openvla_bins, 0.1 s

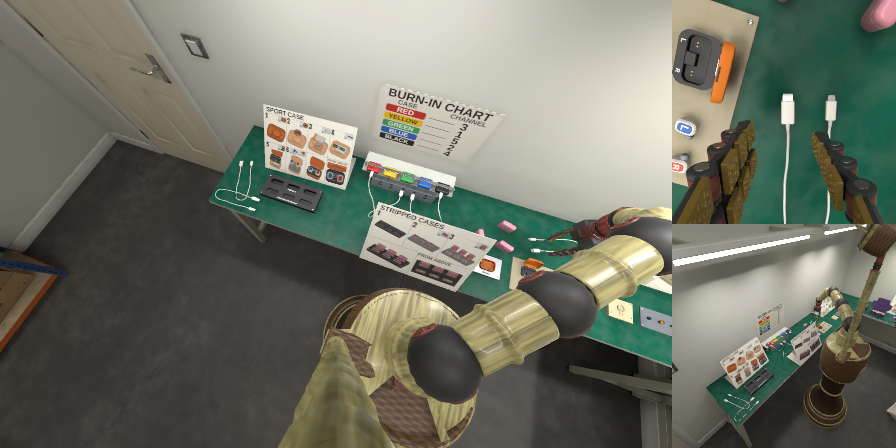R 889 89 1031, 0 36 93, 0 -93 36, 50. Base. Camera 1094, -1 -36 -93

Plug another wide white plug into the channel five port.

128 128 128 128 128 128 97 128 128 128
